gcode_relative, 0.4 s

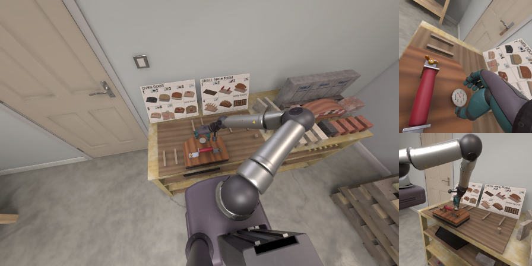R 491 19 879, 1 0 -100, 44 90 1, 58, tips 15 10 124, 21 83 126, 4 83 125, -13 83 122, -28 86 109. Base. Camera 12 138 1681, 55 -11 -83, -20 -98 0

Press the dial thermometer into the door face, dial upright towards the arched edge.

G91 G1 X-19.4 Y-1.1 Z49.3 A0.0 B0.0 C0.0 S58.5
